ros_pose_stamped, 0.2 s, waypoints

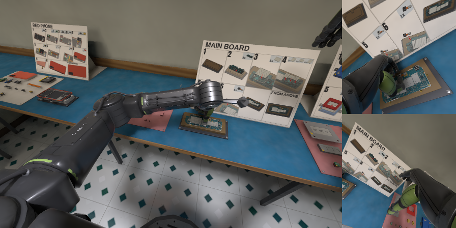R 533 -255 326, 0 0 -100, 100 0 0, 96, tips 15 -12 123, 21 106 124, 4 106 125, -13 107 122, -28 104 102. L 538 -8 17, 0 -1 -100, -100 -8 0, 6, tips 18 -32 107, 18 -62 108, 6 -43 74, -10 -40 66, -21 -39 59. Base. Head 16 44. Camera 101 21 442, 69 20 -70, 27 -96 0
right_pose: {position: {x: 0.5334, y: -0.2547, z: 0.3257}, orientation: {x: -0.707, y: -0.707, z: 0.000, w: 0.001}}
right_gripper: {position: 0.0960}
right_thumb: {thumb_x: 0.0149, thumb_y: -0.0119, thumb_z: 0.1231}
right_index: {index_x: 0.0211, index_y: 0.1056, index_z: 0.1242}
right_middle: {middle_x: 0.0039, middle_y: 0.1062, middle_z: 0.1253}
right_ring: {ring_x: -0.0126, ring_y: 0.1067, ring_z: 0.1216}
right_little: {little_x: -0.0282, little_y: 0.1043, little_z: 0.1022}
left_pose: {position: {x: 0.5381, y: -0.0076, z: 0.0172}, orientation: {x: 0.734, y: -0.680, z: 0.002, w: 0.004}}
left_gripper: {position: 0.0056}
left_thumb: {thumb_x: 0.0180, thumb_y: -0.0321, thumb_z: 0.1066}
left_index: {index_x: 0.0179, index_y: -0.0619, index_z: 0.1077}
left_middle: {middle_x: 0.0061, middle_y: -0.0434, middle_z: 0.0739}
left_ring: {ring_x: -0.0102, ring_y: -0.0400, ring_z: 0.0660}
left_little: {little_x: -0.0212, little_y: -0.0391, little_z: 0.0594}
base: {forward: 0.0000, left: 0.0000, turn_left: 0.000}
head: {pan: 0.278, tilt: 0.769}

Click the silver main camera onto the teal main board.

right_pose: {position: {x: 0.5334, y: -0.2548, z: 0.3257}, orientation: {x: -0.707, y: -0.707, z: 0.000, w: 0.000}}
left_pose: {position: {x: 0.5367, y: -0.0080, z: 0.0196}, orientation: {x: 0.733, y: -0.680, z: 0.002, w: 0.004}}
left_gripper: {position: 0.0054}
left_thumb: {thumb_x: 0.0179, thumb_y: -0.0322, thumb_z: 0.1065}
left_index: {index_x: 0.0178, index_y: -0.0616, index_z: 0.1076}
left_middle: {middle_x: 0.0060, middle_y: -0.0436, middle_z: 0.0742}
left_ring: {ring_x: -0.0102, ring_y: -0.0400, ring_z: 0.0658}
left_little: {little_x: -0.0215, little_y: -0.0392, little_z: 0.0594}
base: {forward: 0.0000, left: -0.0001, turn_left: 0.000}
